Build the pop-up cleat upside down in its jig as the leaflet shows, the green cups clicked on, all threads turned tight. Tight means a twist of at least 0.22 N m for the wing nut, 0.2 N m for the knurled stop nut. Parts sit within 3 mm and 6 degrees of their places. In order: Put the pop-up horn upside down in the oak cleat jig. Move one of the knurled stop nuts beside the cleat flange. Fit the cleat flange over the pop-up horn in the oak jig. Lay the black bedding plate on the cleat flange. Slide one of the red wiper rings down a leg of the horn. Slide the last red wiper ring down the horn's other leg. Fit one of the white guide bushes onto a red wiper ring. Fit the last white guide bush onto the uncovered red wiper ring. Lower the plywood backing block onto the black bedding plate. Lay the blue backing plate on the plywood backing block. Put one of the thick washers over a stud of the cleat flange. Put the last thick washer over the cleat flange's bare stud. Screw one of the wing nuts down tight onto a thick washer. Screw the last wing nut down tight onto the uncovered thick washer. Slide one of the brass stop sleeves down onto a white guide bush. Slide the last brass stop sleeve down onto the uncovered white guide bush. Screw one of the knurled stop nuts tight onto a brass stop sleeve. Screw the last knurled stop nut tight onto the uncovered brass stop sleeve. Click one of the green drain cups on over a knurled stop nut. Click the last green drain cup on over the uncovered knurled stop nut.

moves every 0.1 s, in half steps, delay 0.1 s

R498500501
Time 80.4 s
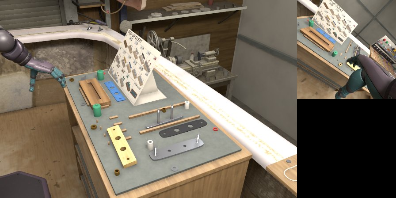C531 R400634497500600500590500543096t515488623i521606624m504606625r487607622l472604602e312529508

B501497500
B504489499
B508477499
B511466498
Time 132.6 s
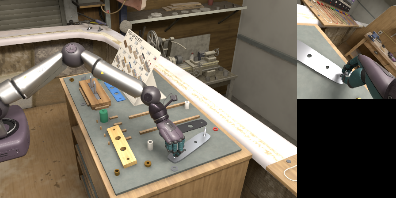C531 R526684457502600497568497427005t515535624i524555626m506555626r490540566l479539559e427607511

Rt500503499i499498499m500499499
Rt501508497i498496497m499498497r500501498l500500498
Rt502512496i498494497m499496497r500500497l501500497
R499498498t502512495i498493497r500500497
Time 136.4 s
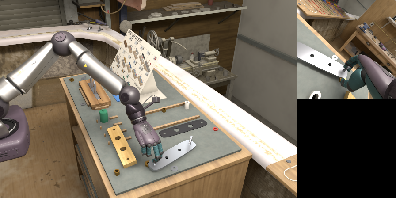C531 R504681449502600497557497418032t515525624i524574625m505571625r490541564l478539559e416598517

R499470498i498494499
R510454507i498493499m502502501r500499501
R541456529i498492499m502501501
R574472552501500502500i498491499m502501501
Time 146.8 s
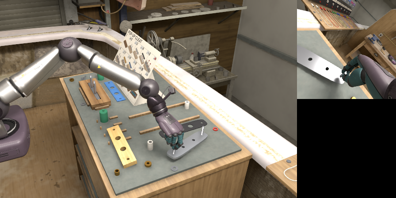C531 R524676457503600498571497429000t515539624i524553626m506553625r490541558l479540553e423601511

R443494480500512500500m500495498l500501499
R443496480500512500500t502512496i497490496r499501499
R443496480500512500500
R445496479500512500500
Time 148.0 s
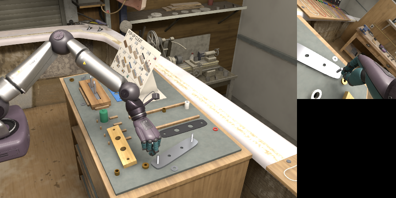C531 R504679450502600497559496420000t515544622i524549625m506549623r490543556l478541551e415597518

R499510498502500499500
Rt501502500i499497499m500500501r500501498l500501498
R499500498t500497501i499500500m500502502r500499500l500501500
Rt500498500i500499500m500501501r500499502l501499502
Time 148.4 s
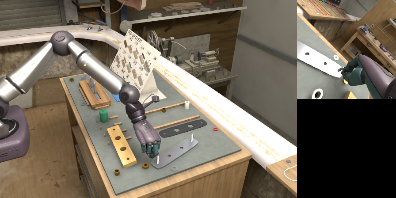C531 R504681450502600497559496420000t515544623i524549625m506549624r490544555l478542551e416597518

Rr500498504l501498503
Ri500499499r500499502l500499501
Rt500496501i500504501m500505501r500500502l500500502
Rt500489501i501512501m501513501r500500502l500500503
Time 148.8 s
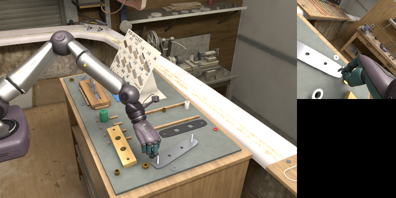C531 R504681450502600497559496420000t515542623i524550626m506550624r490542558l478541553e416597518

Rt500485501i501519501m500517501r500499506l500499503
Rt500488501i501516499m500513500l501498504
Ri500516500r500499505
Ri499512499r500500502l501499503
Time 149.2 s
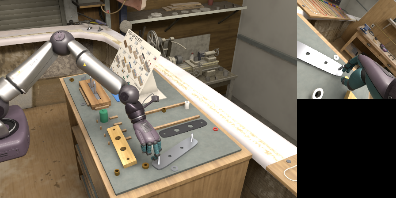C531 R504681450502600497559496420021t515528624i524561625m506566625r490541563l478539556e416597518

Ri499509500r500500501
Ri500507500l500501501
hold
R499496498i501502501
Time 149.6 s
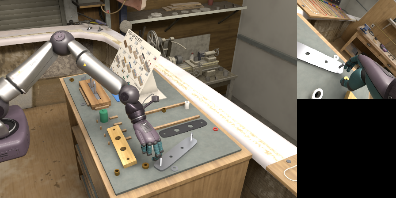C531 R504681450502600497559496420030t515525625i523572624m506569625r490541566l479539559e416597518

R500482497i501500501
R505466496500498500500i501499501
R517448493500492500500i500497501
R528442487500486500500i500496500
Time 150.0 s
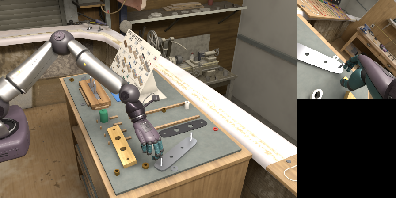C531 R504679450502600497559496420030t515525625i524573625m506569625r490541566l479539559e415596517

R528464487500486500500
R519492489
R511508494i500499500
hold
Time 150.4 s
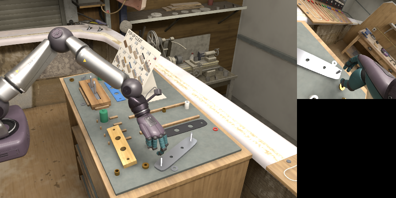C531 R508673449502600497564496424029t515525625i524569625m506569625r490541566l479539559e416592513

hold
R499500498
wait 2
R505484494500492500500
R512474489500486500500
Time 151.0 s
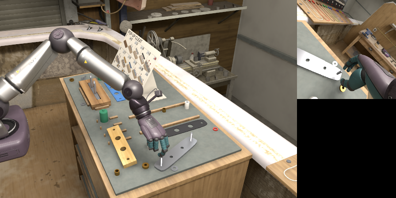C531 R509674448502600497565496424028t515525625i524568625m506569625r490541566l479539559e417593513

R518486484500480500500
R520508483500480500500
R514518489
hold
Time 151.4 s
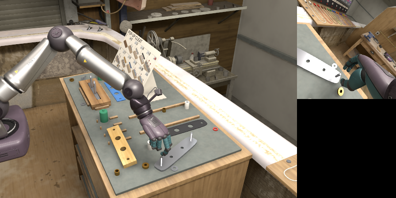C531 R511672447502600497571496430028t515525625i524568625m506569625r490541566l479539559e418589508

hold
hold
hold
R499516498e507512502
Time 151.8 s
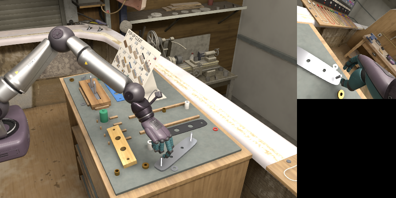C531 R513674446503600497573496432028t515525625i524568625m506569625r490541566l479539559e419589506

R499532498502498499500e512518503
R499546498e517524503
R499548498e517522500
R499542498500500500500e514520499
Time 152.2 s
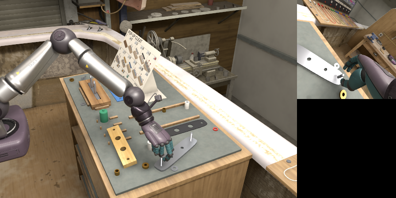C531 R513679446503600498574496433028t515525625i524568625m506569625r490541566l479539559e420591506

R497534500
hold
hold
hold
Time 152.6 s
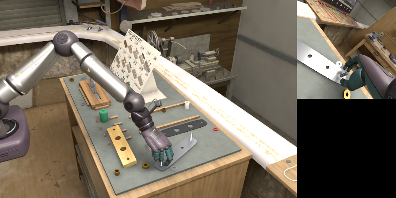C531 R513684446503600498574496433028t515525625i524568625m506569625r490541566l479539559e422594506

R499500498
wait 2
Rt500506500i500495500m500495500
hold
Rt500506500i500495500m500495500
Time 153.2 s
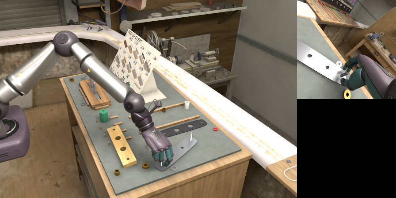C531 R513684446503600498574496433023t515528625i524566626m506566625r490541566l479539559e422594506

Rt500505500i500494500m500495500
Rt500505500i500495500m500495500
Rt500505500i500494500m500495500
Rt500505500i500494500m500495500
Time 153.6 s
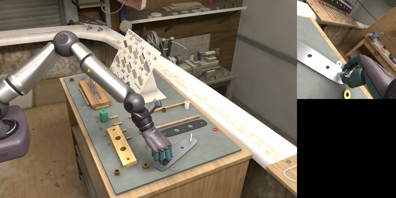C531 R513684446503600498574496433011t515534625i524560626m506560625r490541566l479539559e422594506

Rt500501500i500494500m500495500
Ri500494500m500495500
Rm500495500
Rt501508498i499497498m500499499
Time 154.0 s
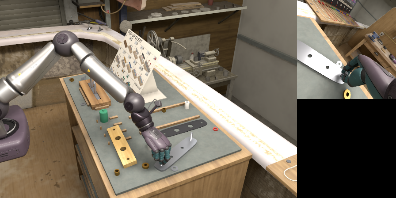C531 R513684446503600498574496433003t515535625i525553626m506554626r490541566l479539559e422594506

Rt501513496i498496498m500498498r500500497l500500498
Rt501515495i498496497m500498497l501500497
Rt501513496i498495498m500497498r500500497
R499492498i498493497m500496498r500500497l501501498
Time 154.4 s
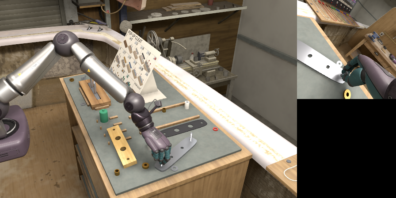C531 R513684446503600498574497433000t514539624i524553626m506554625r490541563l479539557e422594506

R500480500t502512496l500500498
R501466502r500500497l500500498
R502452503t502513495i498492497m500494497l500500498
R496450508500504500500t502515495i498491497r500501497l500501498
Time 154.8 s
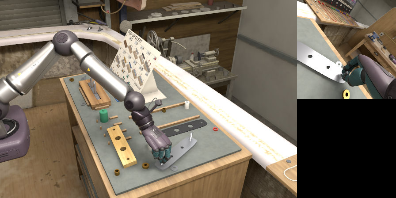C531 R513683446502600498574497433000t515539624i524553626m506554625r490540560l479540555e422593506

R481458511500512500500t502515494m499493497l500501498
R466472518500518500500r500501498l500501498
R454482519500524500500t502515494
R453492517500524500500i497490496m500497499r499501499l500501499
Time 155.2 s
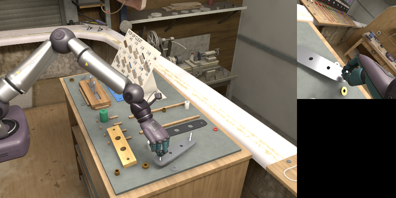C531 R510676448502600498570497428000t515545622i524552626m505550623r490541557l478541552e419592510

R459506515500522500500m500497499r499501499l500501499
R471518511500516500500t501508497
R482524506i498493497r500501499
R491524502
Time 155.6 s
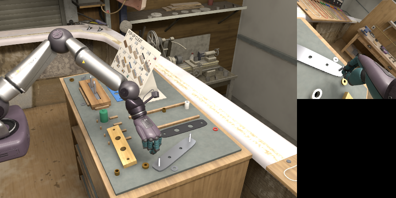C531 R505677451502600497561496421000t515546622i524551625m505550624r490542556l478542551e414595517

R496524501
R497520500
R498514497t500501500i499496499m501501500r500501498l500501498
Rt500497501i500499500m501503501r500501500l501500500
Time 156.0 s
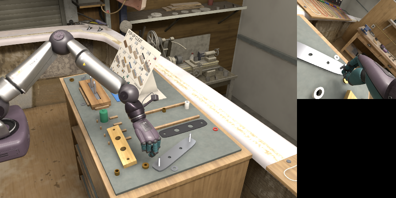C531 R504680451502600497560496420000t515546622i524551625m505550624r490543556l478542551e415597518

Rm500502501r500499502l501499502
Rr500498504l501498504
Rr500499504
Rl500499502
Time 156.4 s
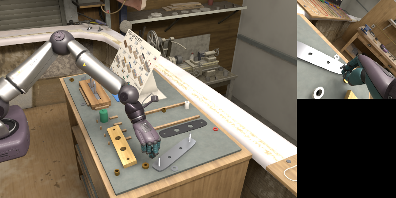C531 R504681451502600497560496420000t515544623i524552626m505552625r490542558l479541553e415597518

Rt500497500i500500499m500502500r500500502
Rt499491502i500507501m501508501r500500502l500500502
Rt499484502i501513501m501514501r500501503l500500503
Rt500484501i500516500m501514500r500501503l500500503
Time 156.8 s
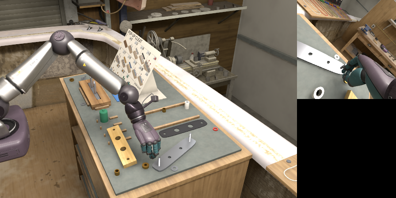C531 R504681451502600497560496420003t515539624i524556626m506557625r490542561l478540555e415597518

Ri499510499r500500502
Rr500499502l500500502
R499498498
hold
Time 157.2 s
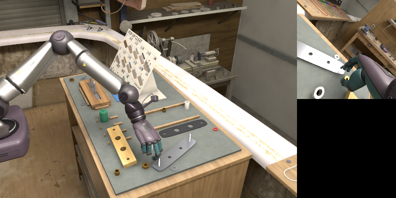C531 R504681451502600497560496420027t515526624i524567625m507568625r490542564l478540558e415597518

Ri500503500r500499501l501499501
hold
R500490497r500499501
R504472495500498500500
R515454484500490500500i501502501
R532442469500476500500i500500501
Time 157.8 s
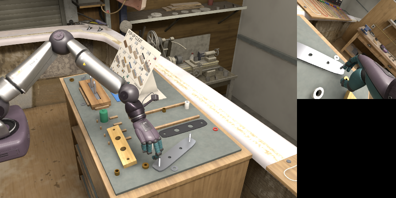C531 R504679451502600497561496421029t515525624i523569625m507569625r490540566l479539560e415596518

R539452461500472500500i500499500
R532480466500476500500
R519502479500484500500
hold
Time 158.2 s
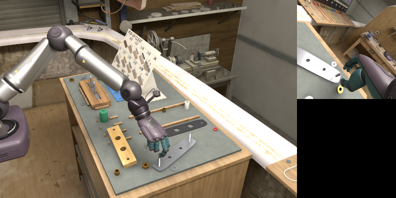C531 R510673446502600497571497429029t515525624i524569625m507569625r490540566l479539560e417589509

hold
hold
R498500497
hold
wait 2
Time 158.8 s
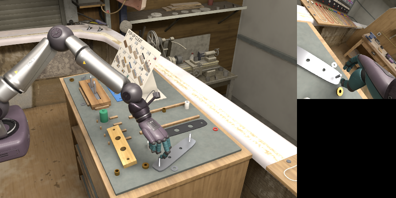C531 R510674445502600497572497431029t515525624i524569625m507569625r490540566l479539560e418589507

R500516500
R503532500
R503546500500498500500
R502546499
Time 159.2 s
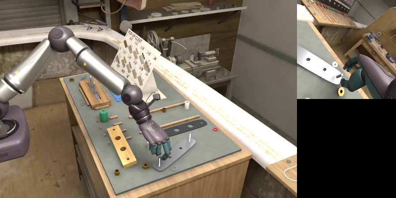C531 R511677445502600498572497431029t515525624i524569625m507569625r490540566l479539560e419589507

R499540498
R499532498
hold
hold
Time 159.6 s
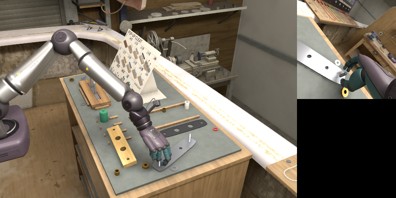C531 R511684445502600497573497432029t515525624i524569625m507569625r490540566l479539560e421592506

hold
hold
Rt500504500i500495500m500496500
hold
Rt500504500i500495500m500496500
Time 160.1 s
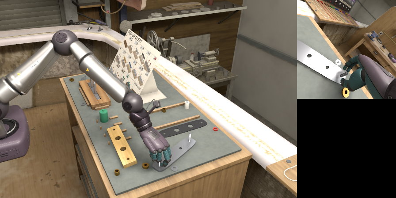C531 R511684445502600497573497432024t515527624i524566625m507567625r490540566l479539560e422593506

Rt500503500i500495500m500496500
Rt500503500i500495500m500496500
Rt500503500i500495500m500496500
Rt500503500i500495500m500496500
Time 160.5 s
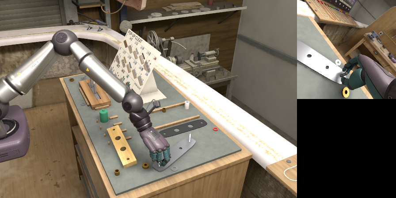C531 R511684445502600497573497432015t515531624i524560625m507562625r490540566l479539560e422593506

Rt500503500i500495500m500496500
Rt500503500i500494500m500495500
Rt500498500i500494500m500495500
R497500500m500495500
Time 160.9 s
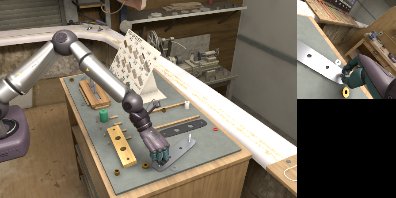C531 R511684445502600497573497432006t515534624i524554626m507556625r490540566l479539560e422593506

Ri499499499m500495500
R497500500t500507499i498495498m499499499
Rt501513497i498493497m499498498r500500497l500500497
Rt501516495i498491497m499496497
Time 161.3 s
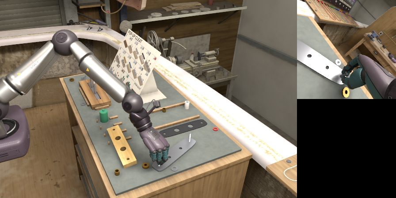C531 R511684445502600497573497432002t515534624i524552626m506552625r490540566l479539559e422593506

Rt501509497i498493497m500498498r500500497l501500497
R499496498t501509498i498493498m500498499r500500497l501501498
R500484500l501501498
R501470502r500500497l500500498e493496508
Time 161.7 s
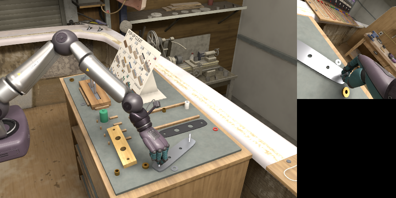C531 R511684445502600497573497432000t515537624i524551626m506552624r490540561l479540556e422593506

R502454503t502510497i498492497m500496499l500500498e487492510
R499446506502502499500t502512496i498492497m500495498r500501497l500500498
R483452510500510497500t502513496i498492497m500494498l500501498
R466468515500518500500t502515495i497491497m500494497r499501498l500501498
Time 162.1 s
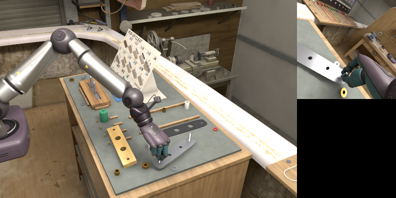C531 R511679446502600498573497431000t515537624i524550626m506551624r491541558l479540553e420591507

R456486515500522500500r499501498
R458498514500520500500t502516494i497490496m500493497l500501499
R469508508r500502499
R482514503502508499500
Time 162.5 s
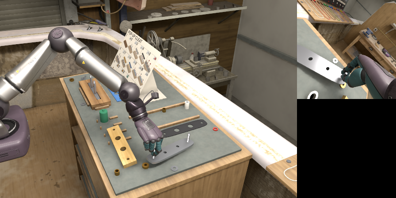C531 R505677449502600497565497424000t515536624i525549625m506551625r490542556l478542551e416593514

R493520500
R497522500
R499516498
hold
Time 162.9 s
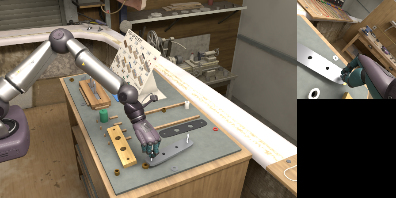C531 R504680449502600498563497422000t515536624i525548625m507550625r490543556l478542551e415594515

Ri497493497
R497498500
hold
hold
